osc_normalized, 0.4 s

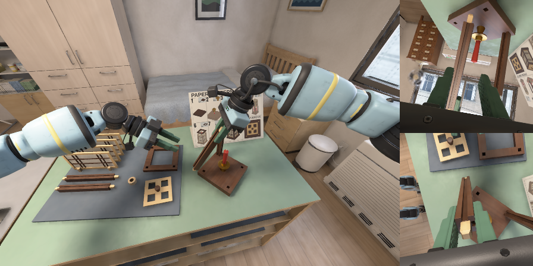R 505 -67 279, -1 40 -91, 99 13 5, 22. L 517 77 233, -3 -83 -56, 100 -2 -2, 37. Base. Camera 147 -2 607, 75 -2 -66, -2 -100 0

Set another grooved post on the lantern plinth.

[-0.031, -0.488, 0.144, -0.300, -0.164, 0.524, 0.98, -0.061, 0.564, -0.165, 0.359, -0.009, 0.008, 0.23, 0.000, 0.000, 0.000]
